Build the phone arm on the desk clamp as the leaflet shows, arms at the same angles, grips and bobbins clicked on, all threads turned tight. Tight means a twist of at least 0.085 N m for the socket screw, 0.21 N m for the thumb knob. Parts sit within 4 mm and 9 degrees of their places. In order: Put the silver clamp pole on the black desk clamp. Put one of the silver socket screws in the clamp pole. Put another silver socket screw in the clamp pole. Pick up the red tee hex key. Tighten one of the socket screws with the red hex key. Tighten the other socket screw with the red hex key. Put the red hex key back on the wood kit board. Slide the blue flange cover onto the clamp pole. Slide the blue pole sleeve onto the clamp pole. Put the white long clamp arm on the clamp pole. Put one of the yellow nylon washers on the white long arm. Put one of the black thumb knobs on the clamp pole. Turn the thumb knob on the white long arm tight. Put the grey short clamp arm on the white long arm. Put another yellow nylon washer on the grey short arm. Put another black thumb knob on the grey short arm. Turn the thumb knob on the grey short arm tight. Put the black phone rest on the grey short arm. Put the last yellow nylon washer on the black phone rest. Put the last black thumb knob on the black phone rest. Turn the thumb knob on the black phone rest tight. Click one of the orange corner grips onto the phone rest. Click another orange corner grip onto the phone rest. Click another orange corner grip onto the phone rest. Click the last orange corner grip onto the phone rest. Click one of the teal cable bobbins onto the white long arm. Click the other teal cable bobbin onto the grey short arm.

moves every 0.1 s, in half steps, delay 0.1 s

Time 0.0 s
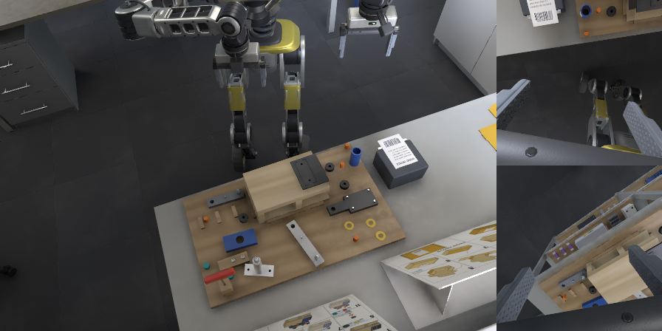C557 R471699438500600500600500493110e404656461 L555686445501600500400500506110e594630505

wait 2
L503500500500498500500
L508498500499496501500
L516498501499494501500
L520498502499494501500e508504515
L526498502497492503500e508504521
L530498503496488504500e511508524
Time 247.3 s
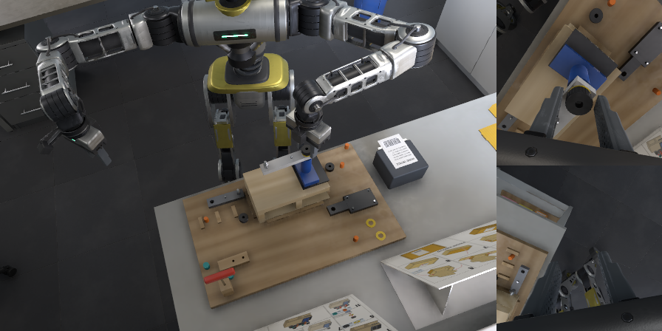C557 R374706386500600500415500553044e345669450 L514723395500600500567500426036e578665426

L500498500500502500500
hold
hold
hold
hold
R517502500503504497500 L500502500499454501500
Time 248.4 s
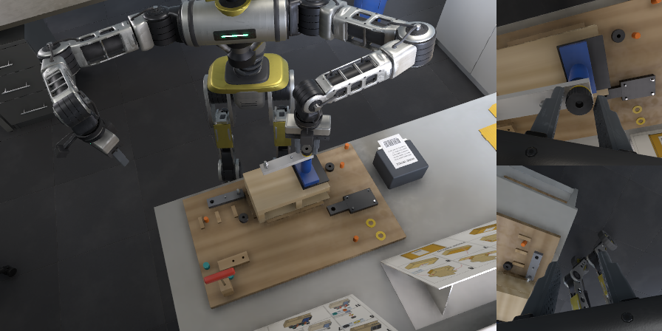C557 R389707386510599507421504561044e348669444 L514723395500600499600499496036e579664426

R610506497516522480500 L501500499501390501500
R612506498516522480500 L500500500500388500500
R612506498515522478500 L500500500500388500500
R610506497515522478500 L500500500500390500500e497490500
R609506495515522478500e537504461 L501500501500390500500
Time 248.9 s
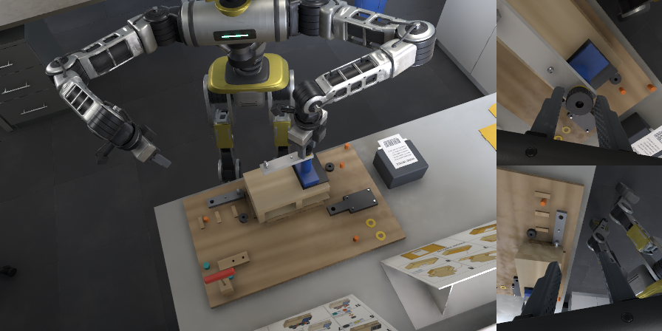C557 R419709385530594517436507576044e357671431 L514723394500600500555500584036e578663426

R610506494516520480500 L500500500500390500500
R612504495516520480500 L500500500500388500500
R612504495515522478500 L500500500500388500500
R610504494515522478500 L500500500500390500500e497490500
R607504494514522480500 L500500500501390501500
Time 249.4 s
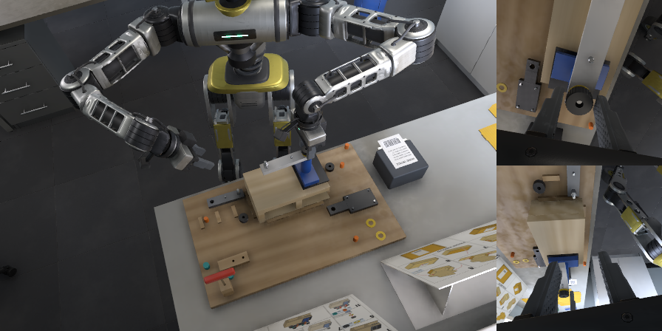C557 R450710384551583522454505589044e368674421 L514723394501600500456501590036e578661426

R606508496512520481500 L500500500501390501500
R603516498511518483500 L500500500500390500500
R593532503510514487500 L500500500500388500500e500490503
R579548509505510491500 L500500500500388500500
R561558511 L500498500500390500500
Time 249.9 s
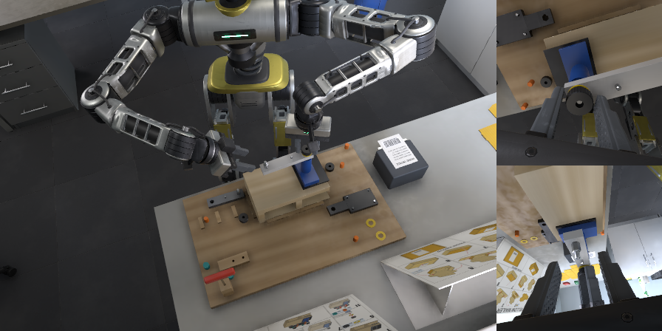C557 R477715383566572522469500595044e381680413 L514723394500600501400500508036e577659427

R541562512 L500500500500390500500
R523552508 L500500500500390500500e500490503
R509536503500500500500 L500500500500390500500
R501518501 L499500501500388500500
L500500500500388500500e500490503
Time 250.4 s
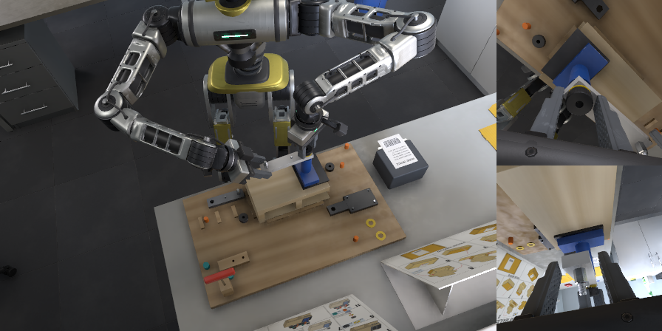C557 R485728385567571521470500595044e387687411 L514723395500600501442501419036e577657427

R500500500 L500500500499390501500
L500500500500396500492
L500500500500430500500
L500500500500474500492
L500500500500534500500e501498501
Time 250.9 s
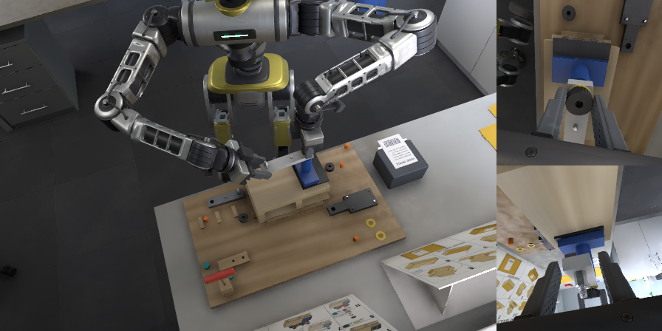C557 R485728385567571521470500595044e387688412 L514723394500600500520500402029e577656427

L500500500500584500500
L500500500500608500500
L500500500500610500500e501506499
L500500500500610500500
L500500500500612500500
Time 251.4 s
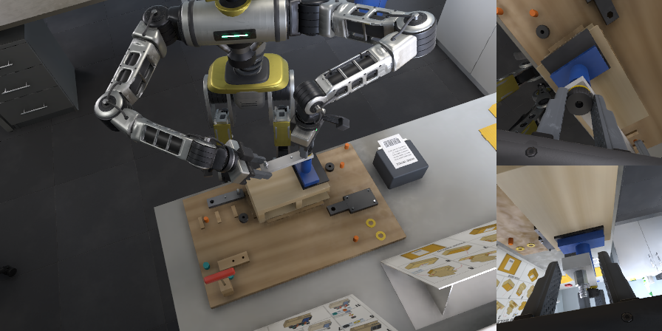C557 R485728385567571521470500595044e387688412 L514723394500600500443500418029e577657427

L500500500500612500500e503506500
L500500500500610500500
L500500500500610500500
L500500500500610500500e504504501
L500500500500612500500
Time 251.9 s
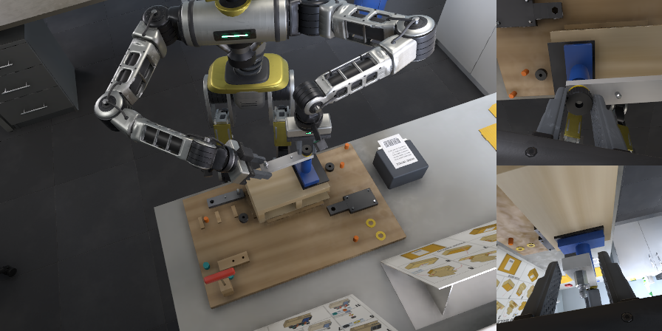C557 R485728385567571521470500595044e387688412 L514723394500600501400500507029e578659427

L500500500500612500500
L500500500499610501500e501504501
L500500500499610501500
L500500500500612500500
L500500500500612500500
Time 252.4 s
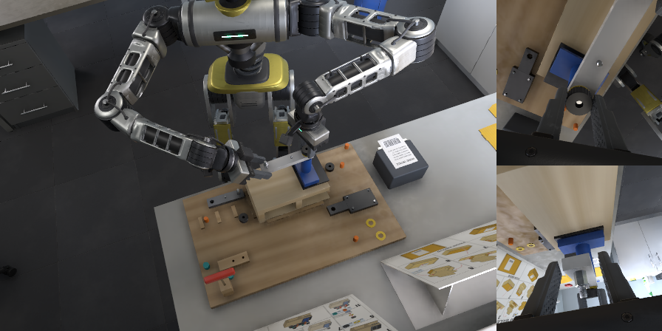C557 R485728385567571521470500595044e387688412 L514723394500600500446500584029e578661427

L500500500500610500500e500500500
L500500500500610500500
L500500500500612500500
L500500500499612501500
L500500500499610501500e501504501
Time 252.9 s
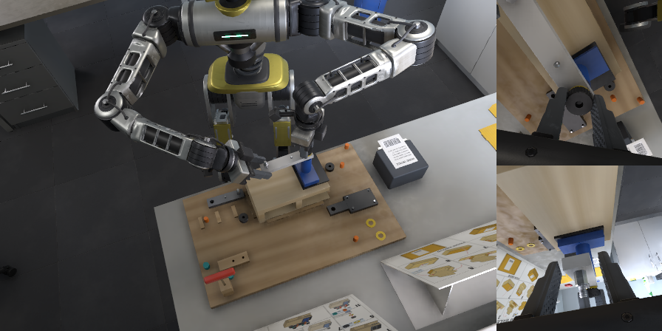C557 R485728385567571521470500595044e387688412 L514723394500600500554500584029e578663426

L500500500499610499500
L500500500499612499500
L500500500500612500500e500502500
L500500500500610500500
L500500500500610500500
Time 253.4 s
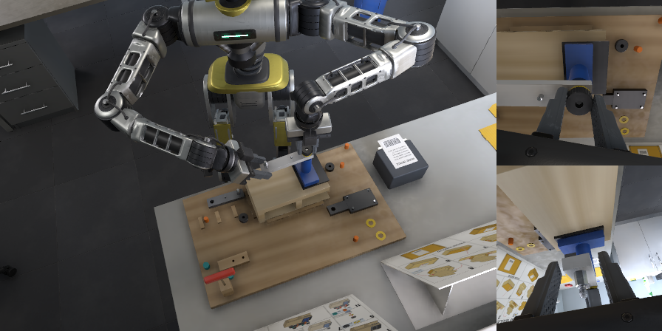C557 R485728385567571521470500595044e387688412 L514723395500600500600500507029e578664426

L500500500500610500500
L500500500500604500510e500500500
L500500500500572500507
L500500500500534500500
L500500500500512500500
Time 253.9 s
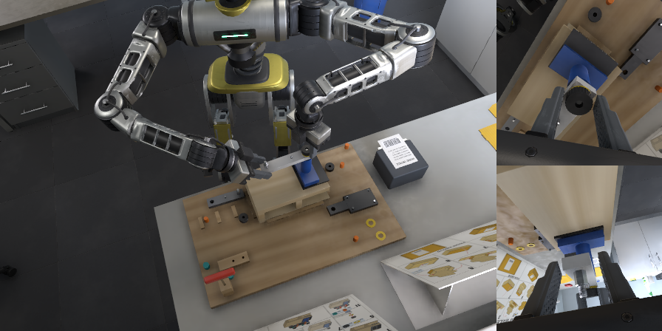C557 R485728385567571521470500595044e387688412 L514723394500600500565500424036e579665426

hold
hold
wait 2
R501500499500500500492 L500500500500454500500
R500500497 L500500500500408500500
L500500500500390500500e501496501
